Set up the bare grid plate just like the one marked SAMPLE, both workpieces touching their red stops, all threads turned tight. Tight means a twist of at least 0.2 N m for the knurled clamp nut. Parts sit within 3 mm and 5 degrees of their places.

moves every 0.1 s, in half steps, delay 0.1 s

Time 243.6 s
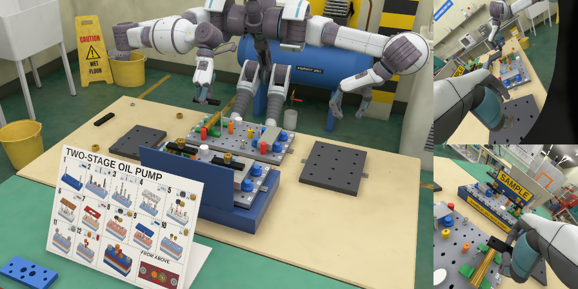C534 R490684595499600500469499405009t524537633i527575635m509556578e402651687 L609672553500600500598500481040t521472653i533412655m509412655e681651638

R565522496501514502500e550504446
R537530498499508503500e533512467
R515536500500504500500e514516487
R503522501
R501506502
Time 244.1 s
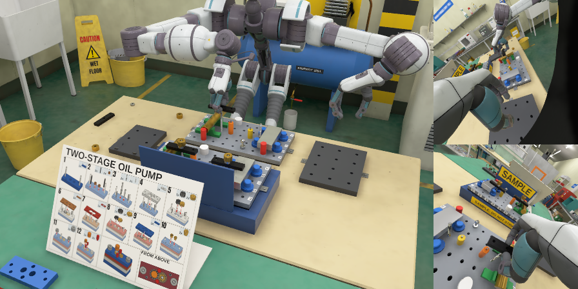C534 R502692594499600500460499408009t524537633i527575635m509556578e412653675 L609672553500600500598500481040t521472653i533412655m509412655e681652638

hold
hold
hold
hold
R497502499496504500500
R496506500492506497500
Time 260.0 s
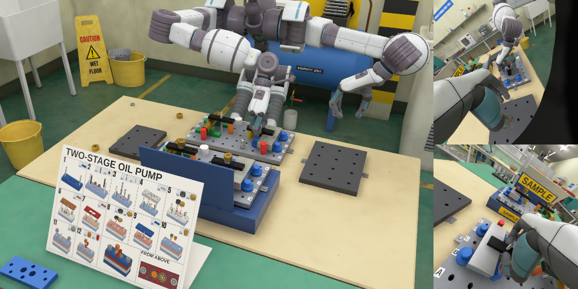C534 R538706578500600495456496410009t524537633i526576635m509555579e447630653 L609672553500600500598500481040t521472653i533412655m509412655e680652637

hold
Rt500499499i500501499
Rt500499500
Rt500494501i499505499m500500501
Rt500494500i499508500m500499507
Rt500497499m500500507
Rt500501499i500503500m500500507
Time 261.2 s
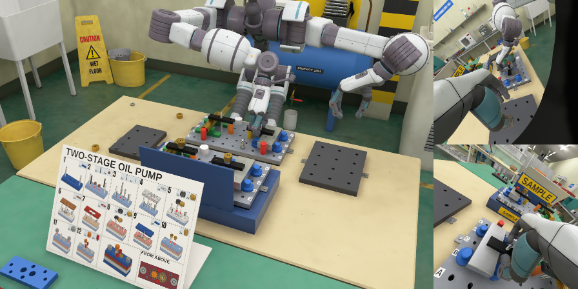C534 R538705578500600495457496410018t524531633i525585635m509554592e447630653 L609672553500600500598500481040t521472653i533412655m509412655e680652637

R491438500e491466513
R475428498e477460522
R452424496e462460531
R426428493500498500500e444466541
R406442493e433478546
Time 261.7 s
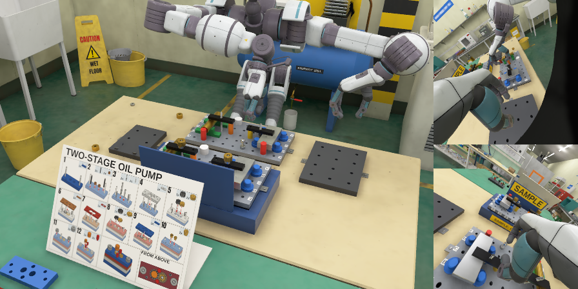C534 R531688578500600495457495410018t524532633i525585635m509554592e443621658 L609672553500600500598500481040t521472653i533412655m509412655e680652638

R395456492e425486553
R390468492e427496552
R388480492501498502500e428502553
R388486491e431506554
R386490491e433510555
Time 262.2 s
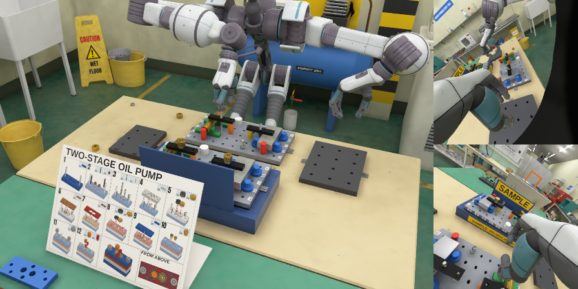C534 R503678576499600495458495409018t524532633i525585635m509554592e424618672 L609672553500600500598500481040t521472653i533412655m509412655e680652637

R386494491500500500500e436512556
R386498491500498500500e441516554
R386500491e444518555
R385500490e451516551
R386500491500498500500e454516552
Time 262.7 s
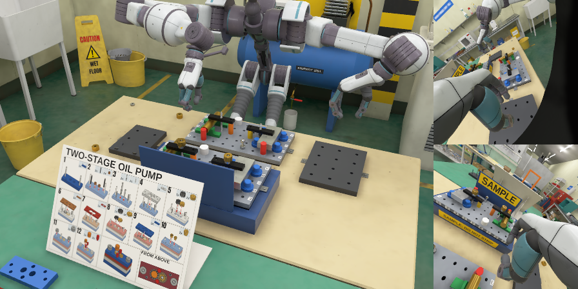C534 R473677574499600495459495409018t524532633i525585635m509554592e408622686 L609672553500600500598500481040t521472653i533412655m509412655e680652637

R386500491e457516551
R386500491e462518546
R388500491498498501500e466516545
R388502492e470516540
R386502491e472518539
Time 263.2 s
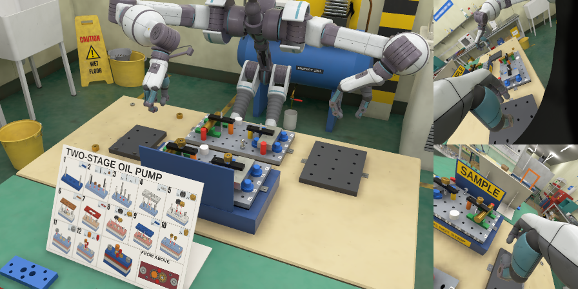C534 R443677572499600495461495408018t524532633i525585635m509554592e397626699 L609672553500600500598500481040t521472653i533412655m509412655e680652637

R386504491501498502500e476522533
R386506491e480516529
R386508491e482514528
R386508491498500501500e484518523
R388514492498498501500e486522518
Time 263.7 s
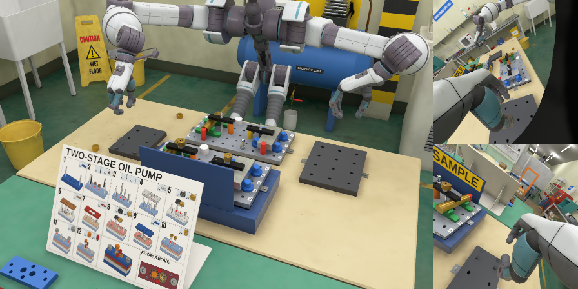C534 R413678570499600496462495408018t524532633i525585635m509554592e392630708 L609672553500600500598500481040t521472653i533412655m509412655e680652637

R388518492e488522517
R388522491e491522513
R390526492498500501500e494522505
R393534493499498503500e496526502
R395544494e498528496
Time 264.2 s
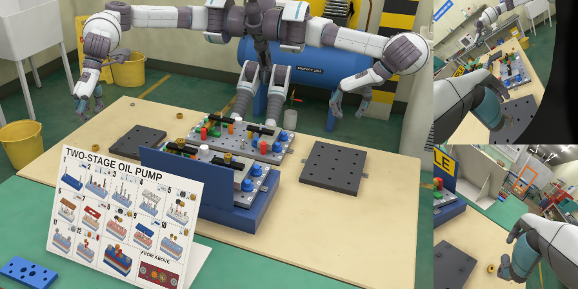C534 R384684569499600495464495407018t524532633i525585635m509554592e389636710 L609672553500600500598500481040t521472653i533412655m509412655e680652637

R401554491e501532488
R410564491498500501500e502536486
R422580494e502544486
R438582496498498501500e503538488
R459582497e503538492
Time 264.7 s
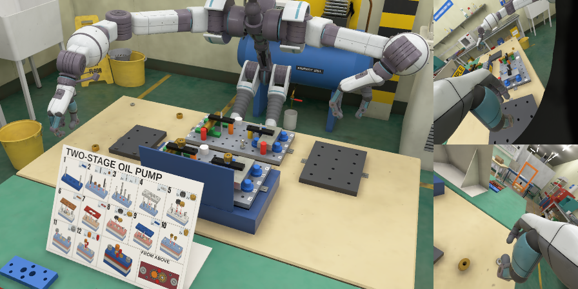C534 R360701567498600495465495407018t524532633i525585635m509554592e389645707 L609672553500600500598500481040t521472653i533412655m509412655e680653637

R477572498
R491564500
R499542498
R500520500
hold
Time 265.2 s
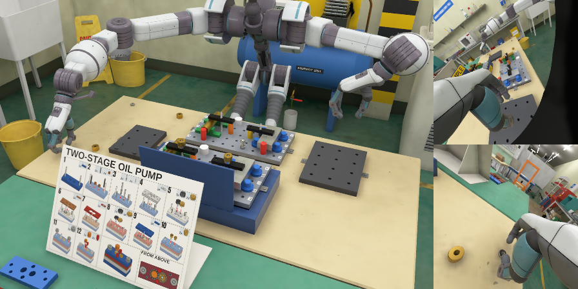C534 R355716567498600495465495406018t524532633i525585635m509554592e390654705 L609672553500600500598500481040t521472653i533412655m509412655e680653637

hold
hold
R500510500501500502500e503498501 Le500490504
R501520502e503500501
R501522502e502504499
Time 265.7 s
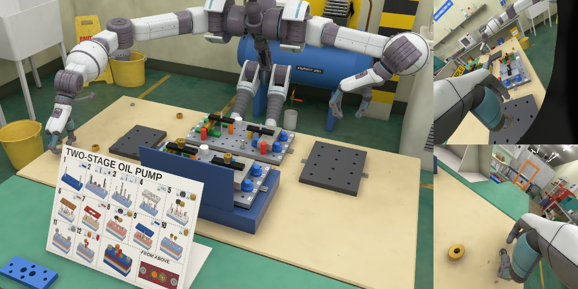C534 R355717567497600495465494406018t524532633i525585635m509554592e390654705 L609672553500600500598500481040t521472653i533412655m509412655e680652638

R502524504e499512498
R500512500e499506498
hold
hold
Rt500500501
Rt500501501i500498500
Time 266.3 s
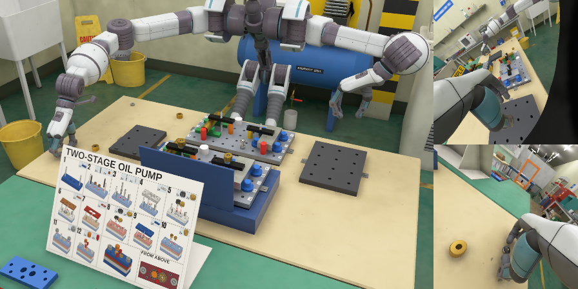C534 R355721567497600495465495406018t524532633i525585635m509554592e390655705 L609672553500600500598500481040t521472653i533412655m509412655e681651638

Rt500504500i501495500
Rt500505500
Ri501495500
Ri500495500
Ri500495500
Rt500502500i501495500
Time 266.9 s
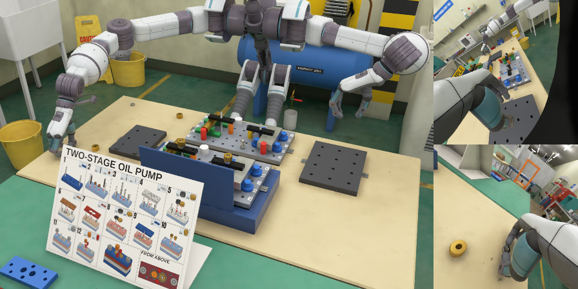C534 R355721567497600495465495406010t524536633i526579635m509554592e390655705 L609672553500600500598500481040t521472653i533412655m509412655e681651638

Rt500498500i500499500
Rt500503498i500497498m500500499
Rt501508497i501493496m500500496
R500498500t501512496i502490495
R500486500m500500496
R502470499t501512496i502489496m500500496
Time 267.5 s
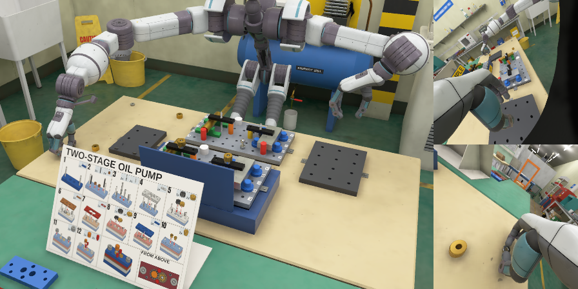C534 R355721567497600495465495406006t524538632i527574634m509554590e390655705 L609672553500600500598500481040t521472653i533412655m509412655e681651638

R506450499i502488495m500500496
R512436501t501512495m500500496e497468508
R525422502i502487494m500500496e496460511
R541414503e495458513
R563416504m500500496e495460518
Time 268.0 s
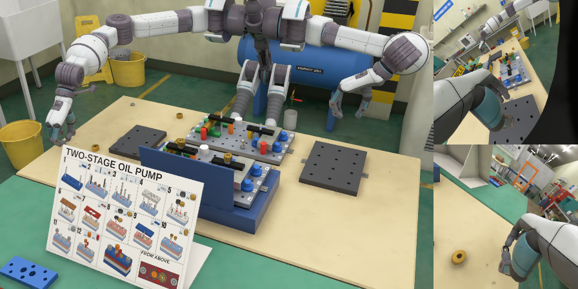C534 R357710567497600495465494406005t525539633i527574635m509554584e389649707 L609672553500600500598500481040t521472653i533412655m509412655e681651638

R578422506e496456515
R591436506
R600446506m500501499
R605460506
R606466506e503472501 Le499500498
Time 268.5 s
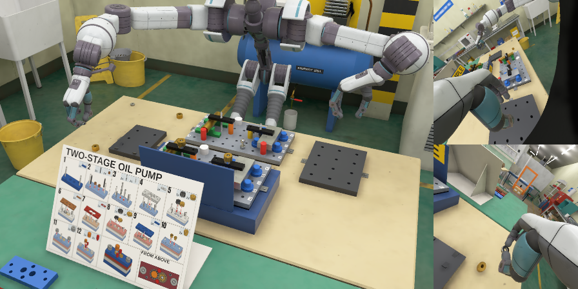C534 R379689569497600495465494407005t525539633i527573636m509555579e388639711 L609672553500600500598500481040t521472653i533412655m509412655e681651638

R609472507e506470499
R612476508e508474494
R612482509e509484487
R612484508e512482483
R612488508e514484478
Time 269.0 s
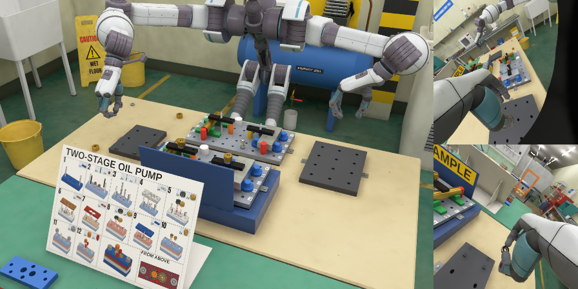C534 R408681570497600494465494406005t525539633i527573636m509555579e390633710 L609672553500600500598500481040t521472653i533412655m509412655e681652638

R613492507e518484472
R615492506e520482471
R612500509e523484465
R613496507e525482464
R613498507e528484461
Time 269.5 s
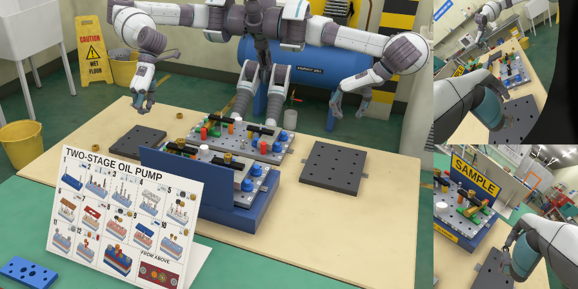C534 R437679572497600495465494406005t525539633i527573636m509555579e394628703 L609672553500600500598500481040t521472653i533412655m509412655e681651638

R614500509e533484456
R614500509e534486455
R613500507e538484454
R612500508e544484448
R612500508e545484450
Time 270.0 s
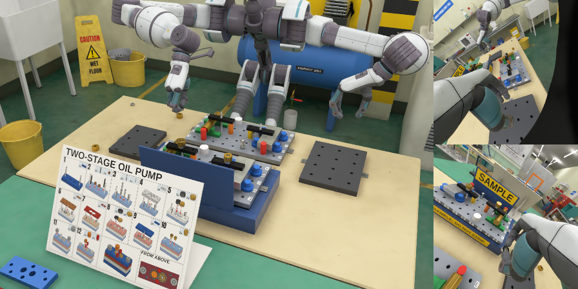C534 R467679574497600495465494406005t525539633i527573636m509555579e403624691 L609672553500600500598500481040t521472653i533412655m509412655e681652638

R614500509e551484448
R614500509e553484449
R613498507499498498500e561488445
R612500508e563490446
R612500508e571488445
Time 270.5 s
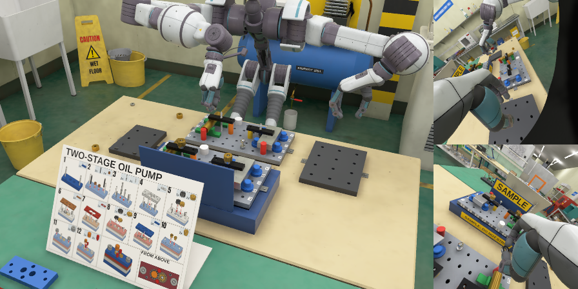C534 R497679576498600495466494406005t525539633i527573636m509555579e417620677 L609672553500600500598500481040t521472653i533412655m509412655e681651638

R612504509e576490445
R614510509e578494446
R605520508e577502448
R594530507e568504457
R571542505
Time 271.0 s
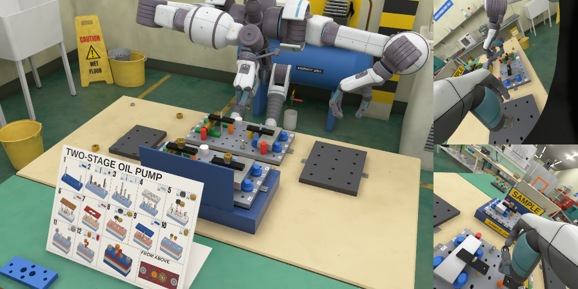C534 R527681577498600495466494406005t525539633i527573636m509555579e436618663 L609672553500600500598500481040t521472653i533412655m509412655e681651638

R550550503
R526550503
R510544502
R502526499
R500510500
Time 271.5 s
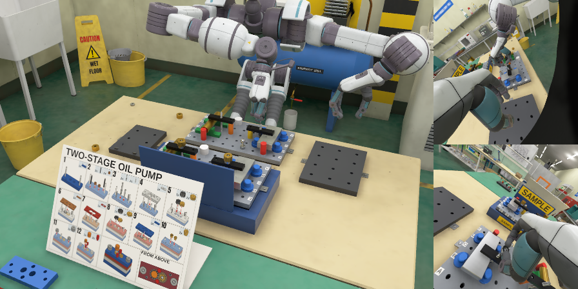C534 R538692578498600495466494406005t525539633i527573636m509555579e445624656 L609672553500600500598500481040t521472653i533412655m509412655e681651638

hold
hold
R498504501504500500500
R498506501509500500500
R498508501e506494499
